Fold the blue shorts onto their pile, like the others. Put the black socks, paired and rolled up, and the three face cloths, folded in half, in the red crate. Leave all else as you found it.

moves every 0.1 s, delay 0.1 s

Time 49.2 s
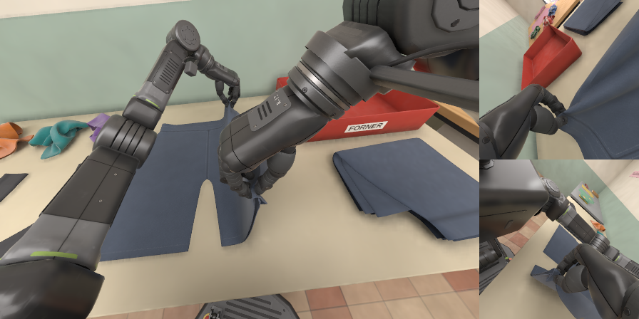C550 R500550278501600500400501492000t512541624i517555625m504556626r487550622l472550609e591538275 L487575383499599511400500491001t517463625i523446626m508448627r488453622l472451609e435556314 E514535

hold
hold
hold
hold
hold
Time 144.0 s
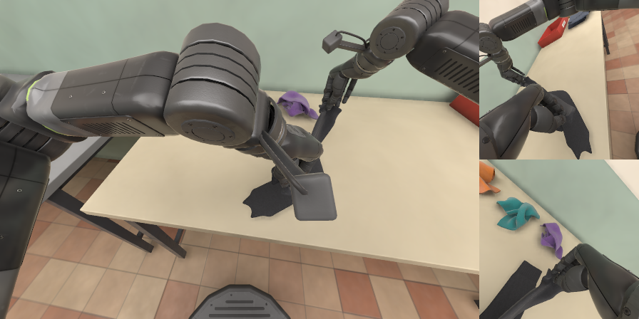C549 R567562358500600499510501600000t513540624i523551626m503552626r487547622l472549609e612533273 L523563291506600503411507455000t514460624i521449626m505451626r487453622l472451609e423533296 E500534

R510497492 L509497492e511493501
R510497491 L510497491e511493501
R510497491 L511497491e512493501
R511497490 L512498491
R512498490 L513498490
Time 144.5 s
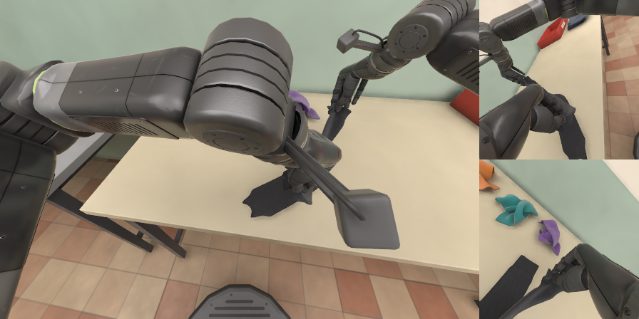C550 R573561354499600499509501600000t513540624i523551626m503552626r487547622l472549609e617533268 L529561287506600503411506455000t514460624i521449626m505451626r487453622l472451609e430529296 E500534

R514498489499500499500 L513498489
R515499489 L514499488
R515499488 L515500488
R516503487 L516503488500500499500
R515506488 L515506488
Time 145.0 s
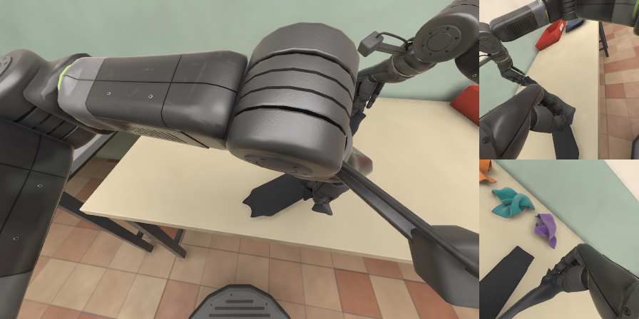C550 R582562347500600498509502600000t513540624i523551626m503552626r487547622l472549609e622535262 L538563281506600503411507455000t514460624i521449626m505451626r487453622l472451609e439527297 E500534

R506512494e506503492 L508511493
R497515501 L499515499
R489516505 L490517505
R486515508 L486516507
R485514509 L484514508
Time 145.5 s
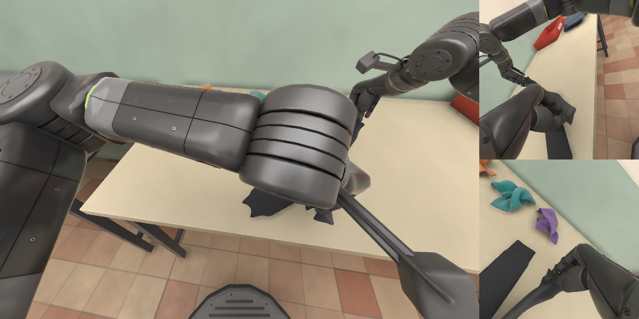C550 R580570349500600498509502600000t513540624i523551626m503552626r487547622l472549609e622537262 L537570281506600503411507454000t514460624i521449626m505451626r487453622l472451609e438531298 E500534

R484513509 L483514509
R483513509 L483513510
R483513509 L484513509
R484513509 L484513509
R485513509 L484514508
